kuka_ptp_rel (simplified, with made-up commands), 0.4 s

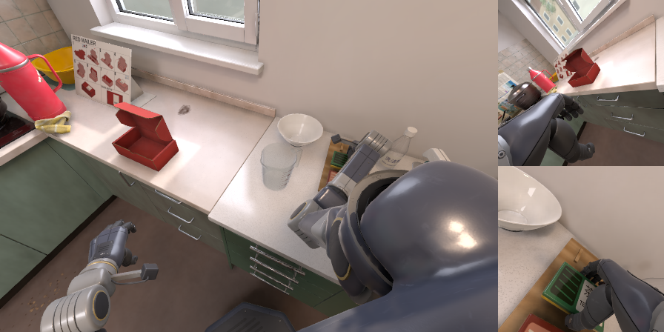R joints 38 34 39 73 -8 -64 -22, 355 -665 834, 0 -1 -100, 57 -82 0, 75, tips 15 1 124, 21 93 126, 4 91 126, -12 89 122, -28 89 109. L joints -7 -12 -5 121 1 -53 -3, 436 115 898, 31 -7 -95, -92 22 -31, 58, tips 15 -10 124, 21 -83 125, 4 -84 125, -13 -84 122, -27 -86 109. Torso joints 613. Base. Head -32 50. Camera 98 -42 1469, 54 -34 -77, -53 -85 0

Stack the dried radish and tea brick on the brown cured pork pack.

R: PTP_REL {A1 -0.01, A2 0.59, A3 -0.23, A4 1.26, A5 -0.37, A6 -1.81, A7 0.12}
R: GRIP(54.3)
R: SET_thumb({thumb_x 1.1, thumb_y 25.5, thumb_z -3.2})
R: SET_index({index_x -0.8, index_y -14.5, index_z -1.4})
R: SET_middle({middle_x -0.1, middle_y -8.4, middle_z -1.1})
R: SET_ring({ring_x -0.1, ring_y -2.5, ring_z 0.0})
R: SET_little({little_x 0.5, little_y -1.0, little_z 0.1})
L: PTP_REL {A1 0.02, A2 -0.04, A3 0.05, A4 0.02, A5 0.08, A6 0.03, A7 -0.06}
L: GRIP(58.8)
